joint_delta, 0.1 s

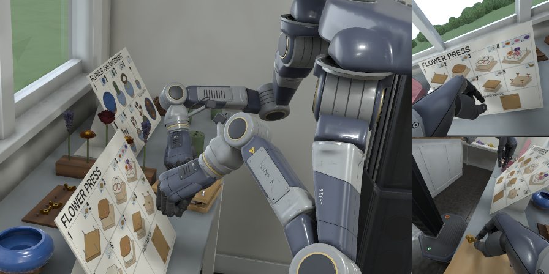R joints 79 45 -92 94 83 -94 -53, 309 -216 82, -42 -1 -91, 19 98 -10, 0, tips 15 39 124, 16 52 126, 6 45 63, -10 42 56, -22 42 51. L joints 73 41 -111 136 10 -87 73, 359 113 176, 4 -25 -97, -98 -17 0, 0, tips 14 -38 125, 16 -55 126, 6 -43 74, -10 -40 66, -22 -39 60. Torso joints 647. Base. Camera 355 1092 730, -4 -93 -37, -100 1 9

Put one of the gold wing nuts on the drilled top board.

R493494497490493508497500t501510496i502490496m500500500r500500500l500500500 L500500501499500500500500t500500500i499500500l500500500 B500500500
